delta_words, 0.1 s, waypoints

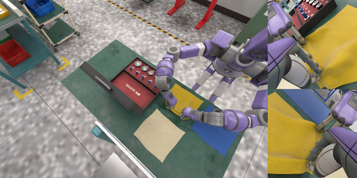R 240 867 315, -7 99 -8, 76 1 -66, 0, tips 16 44 122, 21 57 125, 4 55 124, -12 52 122. L 342 868 227, -6 100 -7, 75 0 -66, 0, tips 18 -40 123, 27 -49 125, 3 -44 124, -12 -47 122. Base. Camera 919, -1 89 45, 100 1 0

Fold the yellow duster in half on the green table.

R right 15 up 26 away 13 tipnear 2 tipleft 2t501510496i500491496m500497499r500500500 L right 14 up 26 away 12 tipnear 3 tipleft 2t500479491i493511494m501505497 B500500500
